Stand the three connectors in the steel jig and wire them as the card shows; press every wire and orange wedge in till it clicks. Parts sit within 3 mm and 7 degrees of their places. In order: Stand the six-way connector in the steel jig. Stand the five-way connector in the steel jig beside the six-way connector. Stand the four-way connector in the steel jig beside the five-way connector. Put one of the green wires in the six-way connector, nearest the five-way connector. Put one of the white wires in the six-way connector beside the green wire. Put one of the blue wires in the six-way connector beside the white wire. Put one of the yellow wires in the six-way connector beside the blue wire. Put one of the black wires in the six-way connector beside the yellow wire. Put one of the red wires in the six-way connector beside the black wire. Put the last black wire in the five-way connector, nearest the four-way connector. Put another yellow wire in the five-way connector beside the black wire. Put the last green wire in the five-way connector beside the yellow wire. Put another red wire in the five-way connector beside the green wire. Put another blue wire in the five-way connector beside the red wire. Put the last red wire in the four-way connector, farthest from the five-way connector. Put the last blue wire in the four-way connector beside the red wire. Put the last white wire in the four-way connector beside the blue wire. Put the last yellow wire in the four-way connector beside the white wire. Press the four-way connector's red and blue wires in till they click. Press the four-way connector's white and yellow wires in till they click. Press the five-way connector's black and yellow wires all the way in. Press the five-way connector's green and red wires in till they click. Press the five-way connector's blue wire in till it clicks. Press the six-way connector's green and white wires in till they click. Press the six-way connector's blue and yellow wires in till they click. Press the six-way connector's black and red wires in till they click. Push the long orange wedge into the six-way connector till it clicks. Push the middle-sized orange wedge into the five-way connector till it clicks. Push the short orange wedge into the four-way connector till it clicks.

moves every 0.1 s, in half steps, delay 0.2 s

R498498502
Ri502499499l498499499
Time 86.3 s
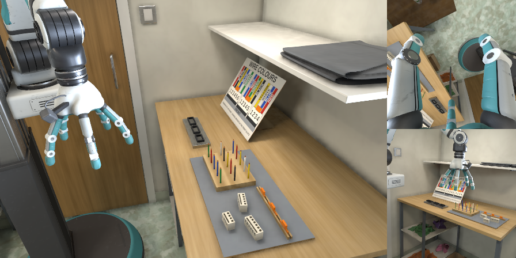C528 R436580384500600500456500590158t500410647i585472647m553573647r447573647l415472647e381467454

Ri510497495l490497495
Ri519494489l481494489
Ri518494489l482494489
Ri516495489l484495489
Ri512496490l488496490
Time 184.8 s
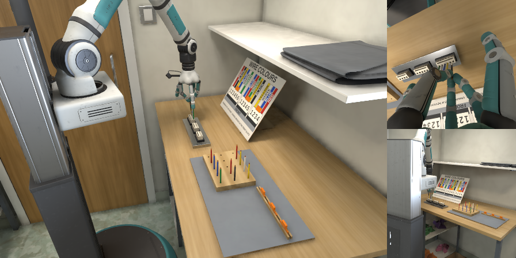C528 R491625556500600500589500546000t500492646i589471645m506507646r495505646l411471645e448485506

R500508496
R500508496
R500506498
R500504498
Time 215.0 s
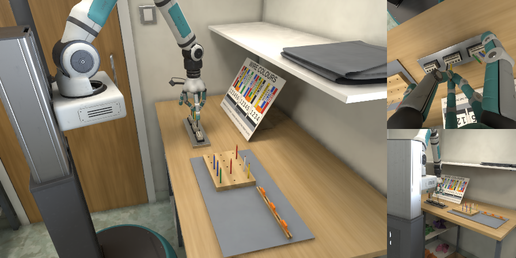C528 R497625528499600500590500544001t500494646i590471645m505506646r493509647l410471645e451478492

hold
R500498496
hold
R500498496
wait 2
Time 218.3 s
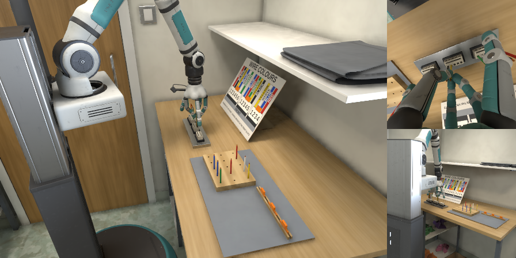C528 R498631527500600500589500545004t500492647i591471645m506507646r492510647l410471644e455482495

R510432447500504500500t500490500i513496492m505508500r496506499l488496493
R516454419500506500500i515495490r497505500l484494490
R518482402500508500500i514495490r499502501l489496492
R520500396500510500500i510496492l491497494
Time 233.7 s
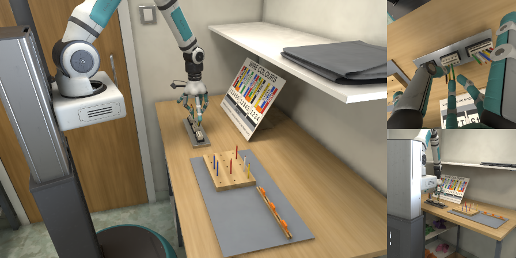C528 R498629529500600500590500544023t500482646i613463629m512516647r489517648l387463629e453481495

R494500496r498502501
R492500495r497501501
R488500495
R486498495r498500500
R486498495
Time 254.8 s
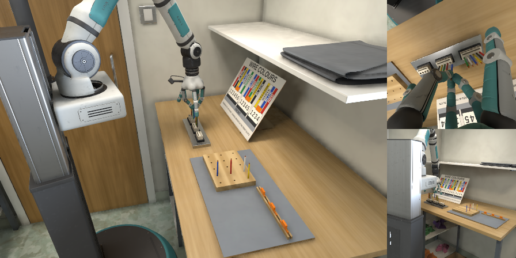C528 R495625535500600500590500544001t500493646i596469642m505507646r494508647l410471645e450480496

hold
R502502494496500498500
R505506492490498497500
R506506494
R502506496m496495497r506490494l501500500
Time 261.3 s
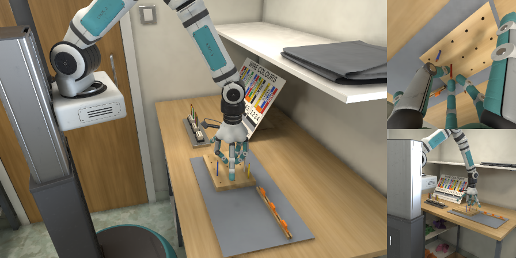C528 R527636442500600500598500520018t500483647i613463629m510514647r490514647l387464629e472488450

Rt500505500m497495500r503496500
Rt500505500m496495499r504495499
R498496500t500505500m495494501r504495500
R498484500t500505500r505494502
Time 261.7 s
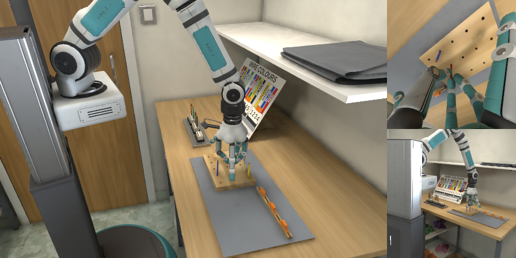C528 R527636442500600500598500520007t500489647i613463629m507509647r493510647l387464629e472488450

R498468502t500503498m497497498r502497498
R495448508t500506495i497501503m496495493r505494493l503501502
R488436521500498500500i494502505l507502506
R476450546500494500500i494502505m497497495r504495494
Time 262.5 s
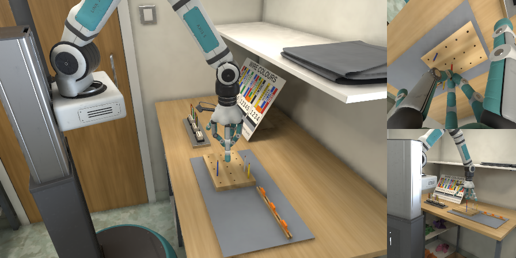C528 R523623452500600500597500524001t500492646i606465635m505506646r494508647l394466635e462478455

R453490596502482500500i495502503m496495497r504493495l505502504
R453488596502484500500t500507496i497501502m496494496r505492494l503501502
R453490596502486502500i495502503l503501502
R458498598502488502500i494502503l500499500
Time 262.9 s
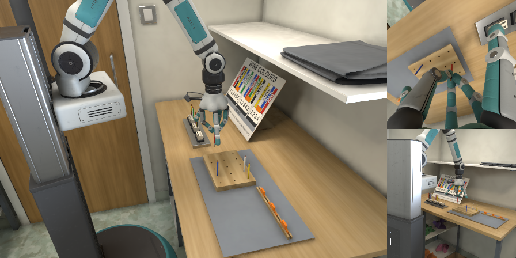C528 R513621473501600499593499537001t500492646i599468640m505506646r494508647l400468640e456474465

R463508595502492500500i496501502l498499499
R471518587i496501502
R480524574i496501502
R488520551
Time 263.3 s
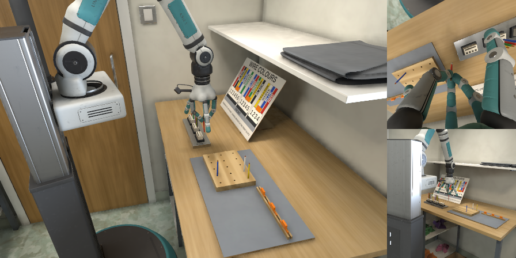C528 R505620494501600500589500545001t500492646i594470643m505506646r494507647l403468642e451473475

R492512529
R497504510
hold
hold
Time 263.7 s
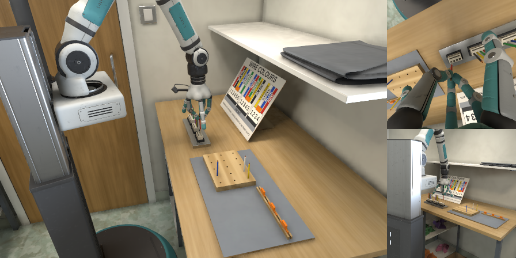C528 R501625506501600500589500545001t500492646i590471645m505506646r494507647l401468640e453475482

hold
hold
Ri499500500m496495497r504491495l501500500
hold
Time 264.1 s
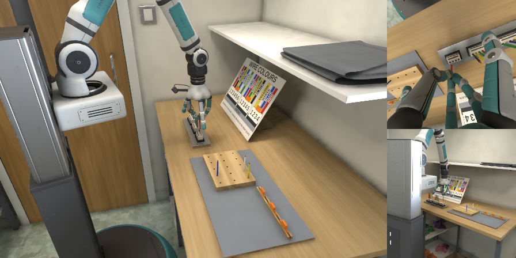C528 R501625506501600500589499545001t500492646i590471645m505506646r494507647l401467640e453476482

R500498496l501501501
Rl504502502
hold
Rr505492494l501500501
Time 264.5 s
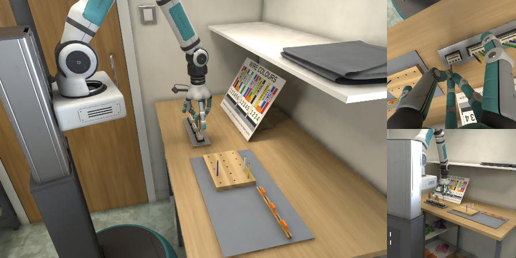C528 R502625506501600500589499545001t500492646i589471645m505506646r493507647l401468641e453476482

Rl503501501
R500500496
R504504494l498499498
R507506491500500502500
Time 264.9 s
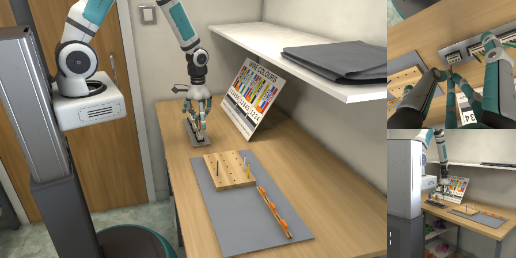C528 R502625506501600500589499545001t500492646i589471645m505506646r494507647l404469643e453475482

R506508494
R500508496
R498506498
R500506498
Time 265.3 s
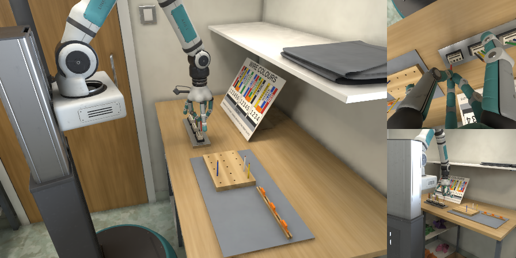C528 R503627505500600500589500545001t500492646i589471645m505506646r494507646l406469644e455477482

R500506498
R500506498
R498508498
R498510498
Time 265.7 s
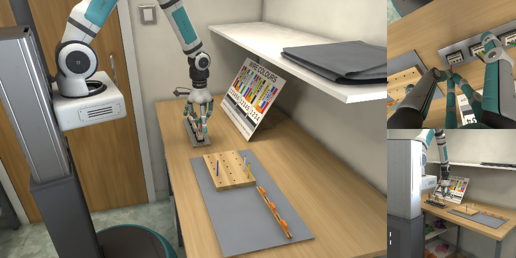C528 R503628505500600500589500545001t500492646i589471645m505506646r494507646l406469644e456478482

R500512498
R500512498
R500510498
R498508498
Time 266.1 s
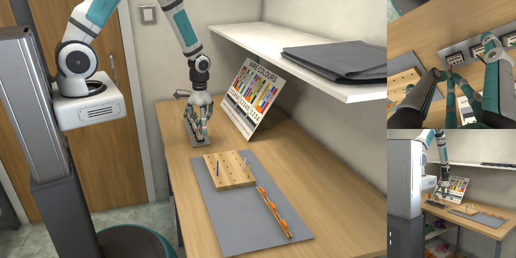C528 R503631505500600500589500545001t500492646i589471645m505506646r494507646l406469644e458479483

R498504498
hold
hold
R500500498t499505497m497497497r504494496l496499497
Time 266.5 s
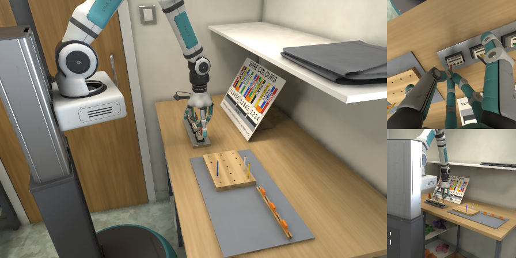C528 R503633505500600500589500545001t500492646i589471645m505506646r494507646l406469644e459480484

Rt500502499m499499499r502498499l498500499
Rt500499500m500501500r500501500l499500500
R498498496m501500500r499500500
R498486496t500499500m501501500r499500499
R500468496t500499500r499501500
R501438490t500496500i506498497m502504500r498503500l496498497
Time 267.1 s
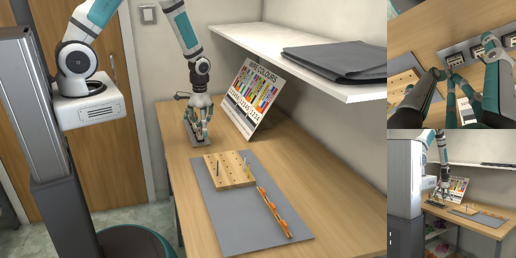C528 R503633505500600500589500545003t500491646i589471645m506507647r493508647l406470644e459480484

R502418480500502500500t500492500i511497494m504506500r497506500l491497494
R508424449500508500500t500492500i513496492m505508500r497506500l490497493
R516448419498512500500i513496492l491497493
R520480400500514500500i511496492l494498495
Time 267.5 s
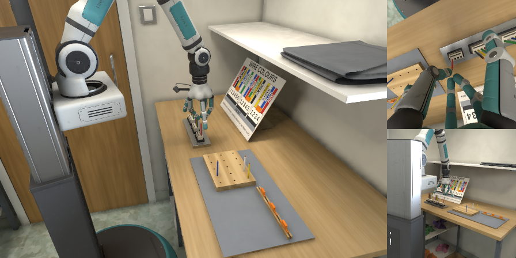C528 R503621503500600500590500544009t500487646i593469643m507509646r491511647l403468642e451474479

R520506394500514500500i509497493
R520518392498516500500i507498494l495498496
R520520392498516500500l490497491
R522520392500516500500i503499497l491497492
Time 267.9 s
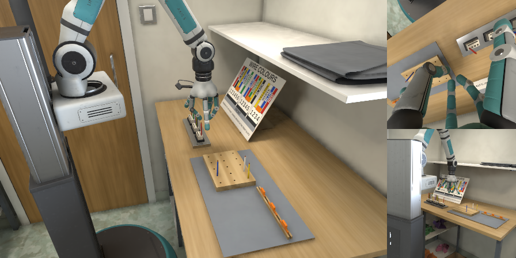C528 R507616484500600501593500536021t500482646i607465634m511515646r489515647l396466637e449470469

R522522392498514500500l494498494
R520522392498512498500t500499501
R518522396498510498500
R515522411i501500500
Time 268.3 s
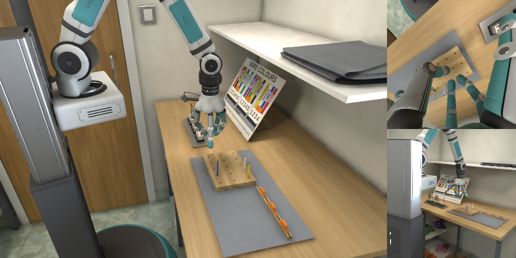C528 R512620461499600501597500525021t500482646i612464630m511515646r489515647l388464630e455473460

R513526431
R507538459
R503550484
R498546498
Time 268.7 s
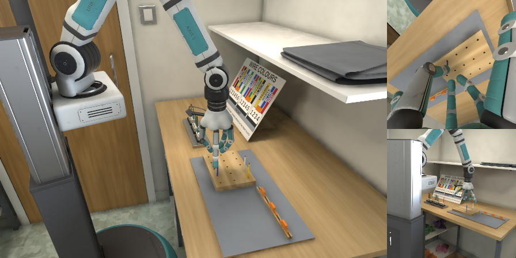C528 R515626442500600500598500520022t500481647i614463628m511515646r489515647l387463629e460477450

R498530500
R498514500
hold
hold
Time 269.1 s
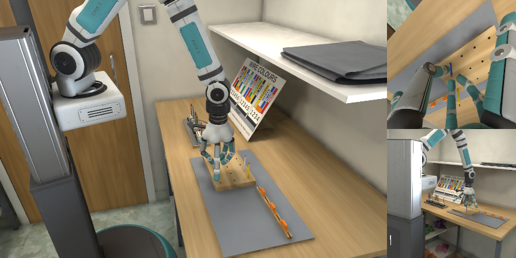C528 R516635440500600500598500520022t500481647i613463629m511515646r489515647l387463629e467483448

hold
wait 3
R496498500
hold
hold
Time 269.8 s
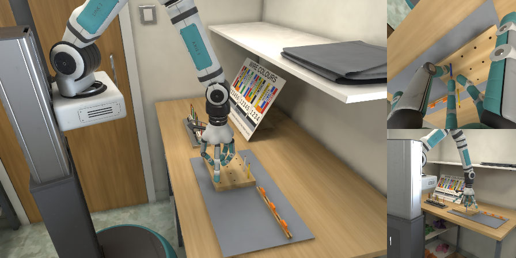C528 R516635440500600500598500520022t500481647i613463629m511515646r489515647l387463629e467483448

R498498500
hold
Rt500503500m499499500r501498500
R498500500t500506500m497496500r503496500
R498502500
Rt500506500m497496500r504495500
Rt500506500m497496500r504495500
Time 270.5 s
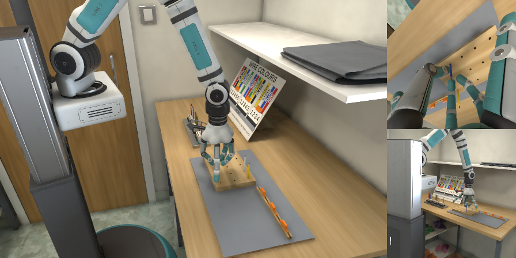C528 R516635440500600500598500520019t500483647i613463629m511515647r490514647l387463629e467483448

Rt500506500m497496500r504495500
Rt500506500m497496500r504495500
Rt500506499m496495499r505494501
R498496498t500501499m495494501r502498499
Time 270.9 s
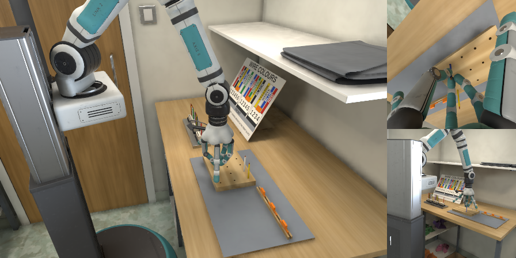C528 R516636440500600500598500520006t500490647i613463629m508510647r493509648l387463629e468484448

R498484498m495494501
R498468502t500506496m497497497r505493495l501500501
R495446512t500511494i497501503m496496493r506492495l503501503
R490436527500498500500i493502506m497497494r505492496l506502505
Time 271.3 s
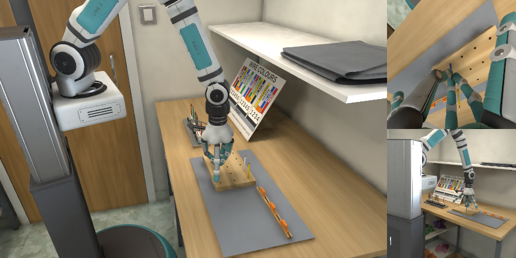C528 R516635440500600500598500520002t500491648i613463629m506507650r494508649l387463629e467483449

R478450554500492500500t500510495i493502506m497496495l506502505
R470474581502488500500i493502506m496494496r505490495l506502505
R466488597502486502500t500508496i494502505m497494496r504491495l506502505
R462490603500484502500t500509496i494502505m496494496r505490494l506502504
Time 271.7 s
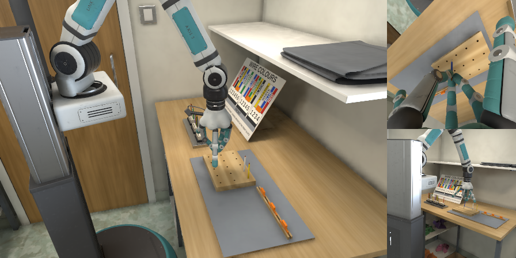C528 R514624446500600500597500523001t500493647i608465634m506507647r495508649l392465633e458475453

R462490605500484500500t500510495m495494496r505489494l506502504
R462490605502484500500t500511494l506502504
R462488603502484500500m495494495r505488493l506502504
R462490603502484500500r506488493l507502504
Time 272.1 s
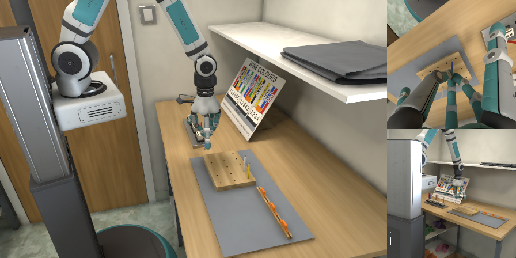C528 R506621468500600499594500533001t500493648i601467639m506507647r495508649l399467638e453472463

R466492603502488500500l507502504
R474498600502492500500m496494496l507502504
R495514591
R518528575
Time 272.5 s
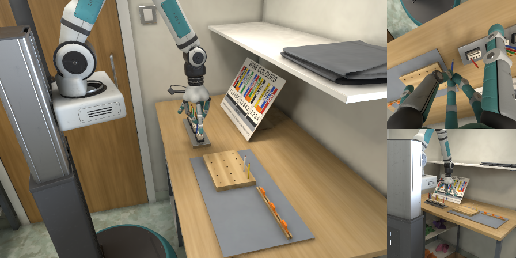C528 R498619491500600499590500543000t500493648i600467640m506507646r495507649l406469642e448470473

R524526550502500502500
R516516527
R507506509t500509495m496496497r505489494
Rt500508496m497497498r504489495
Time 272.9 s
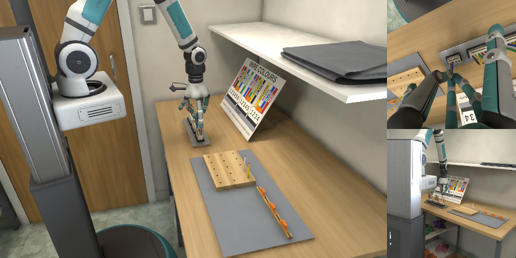C528 R500624507500600499589500545000t500493648i600467640m506507646r495507649l411471645e452475482

Rr504489494l499500499
hold
Rt500508495
hold
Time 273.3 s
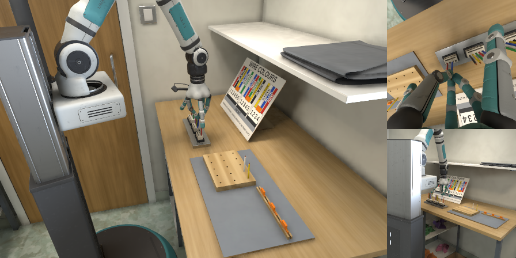C528 R501625509500600500589500545001t500493648i600467640m506507647r494507650l411471645e453476483

hold
hold
hold
R500498496
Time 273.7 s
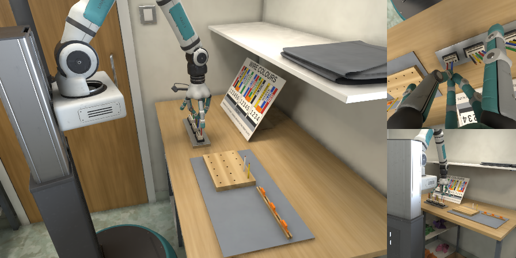C528 R501625509500600500589500545001t500493647i600467640m506507647r494507649l410471644e453476483

hold
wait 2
R502500496496500494500
R504502494491500489500
R506504494491500487500
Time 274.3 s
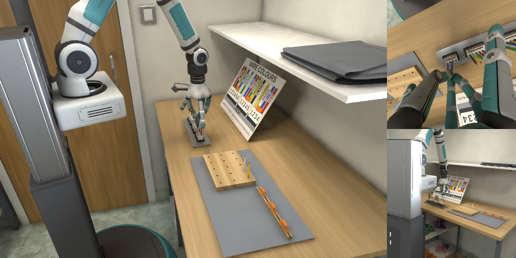C528 R501625509500600500589500545001t500493647i600467640m506507647r494507649l410471644e453476483

R506504496491500487500
R502504498
R500504498t500509495m498498498
R500506496
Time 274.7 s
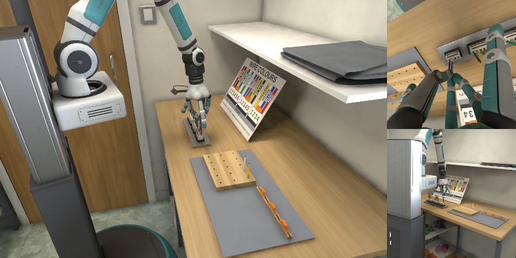C528 R503626508509599493589495545001t500493647i600467640m506507647r494507649l410471644e452476485

R500508498
R500508498
R500504498
hold
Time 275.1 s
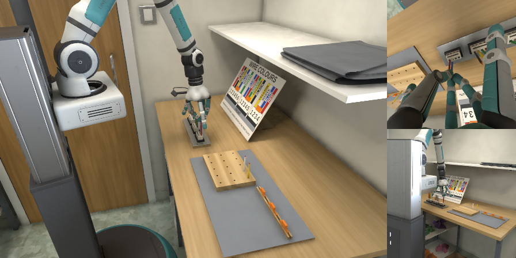C528 R503628508509599493589495545001t500493647i600467640m506507646r494507649l410471644e453477486

Rm498498499r505489493
hold
hold
R500500498
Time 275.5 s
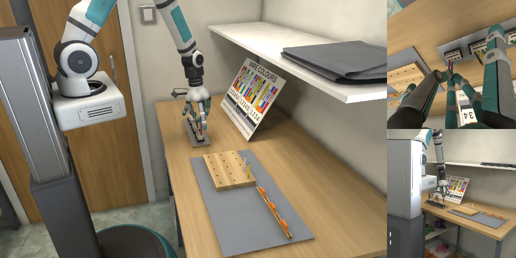C528 R503628508510599493589495545001t500493647i600467640m506507646r494507649l410471644e454477486

hold
R498504496502500502500
R498508496506500506500m498497498r506488493l501500501
R498512496509500511500
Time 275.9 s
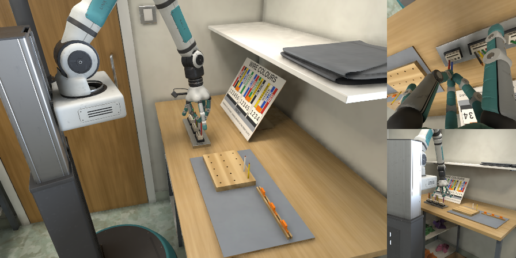C528 R503629508509599493589495545001t500493647i600467640m506507647r494507649l410471644e454478486

R498512496509500513500t499510495
R500510496507500509500
R500508496504500506500
Rm497497498
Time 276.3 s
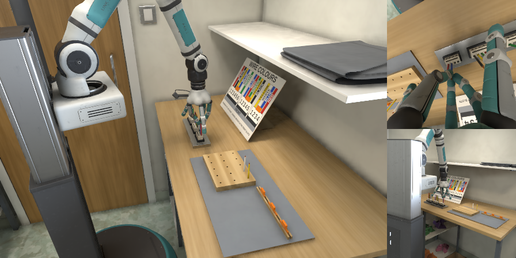C528 R502631508502600498589499545001t500493648i600467640m506507647r494507649l411471645e457479485

R498500498r507487492
hold
hold
hold
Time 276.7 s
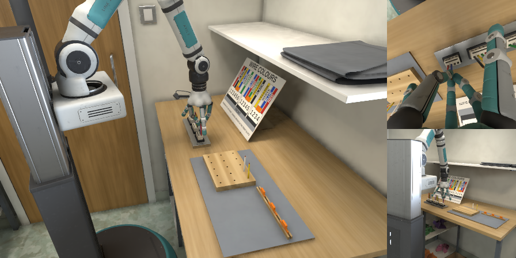C528 R502632508500600500589500545001t500493648i600467640m506507647r494507649l411471645e458480485

R500500498t500506497m498498499r504492496
R498502498t500501500m499500500r501499500
Rt500499500m500501500r500501499
R498500496m501501500r499501499
R500488496t500499499
R500472496t500499499m501501499r499501499
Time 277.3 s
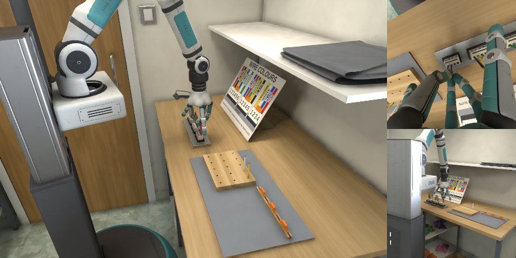C528 R502632508500600500589500545002t500492648i600467640m506507647r493508650l411471645e458480485

R505446490t500496500m503503500r497503499
R512432477500502500500t500492499i505498496m504506500r496505498l489497494
R528444452500506500500t500490499i506498495m506509500r496507498l485496491
R542470426500508500500i506498495m504507500r497505499l485495491
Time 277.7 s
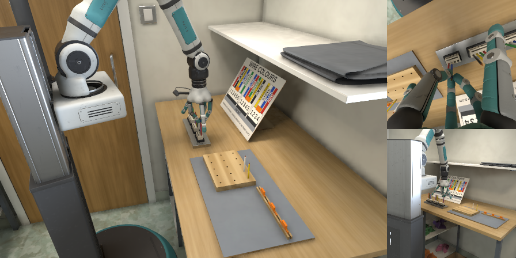C528 R503627507500600500589500545006t500491648i600467640m508509646r492509648l411471645e455477483

R551490414500510500500i507498494m502504500l488496491
R553498410500512500500t500499500i507498494m500501500l490497492
R551502410500514500500i506498495m499499500l495498495
R551502410500514500500l494498495
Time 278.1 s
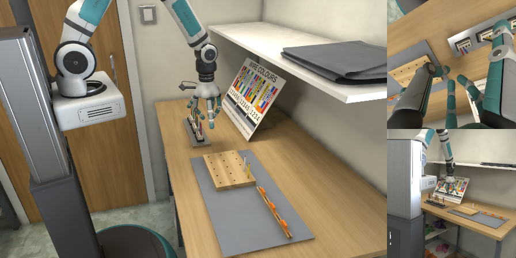C528 R511619493500600500592500540023t500481646i606465635m512516646r489515646l394466635e454474474

R553502410498514500500r501500500l496499496
R553502410498514500500l495499496
R553502412500514498500
R551502412500512498500
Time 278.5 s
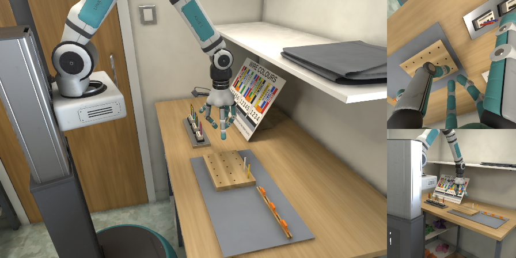C528 R523620474499600500595500530023t500481647i613463629m512516646r488516647l391465633e460477466

R549502414498510500500l497499497
R546506418498508500500
R537520435
R525536456l497499497
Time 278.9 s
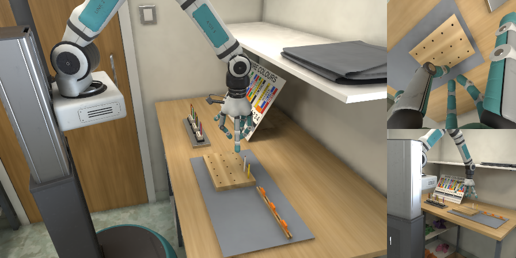C528 R534620455499600501598500522022t500481647i613463629m512515646r489516647l389464631e466482457

R512550477
R503556492
R498546500l498499498
R496530502
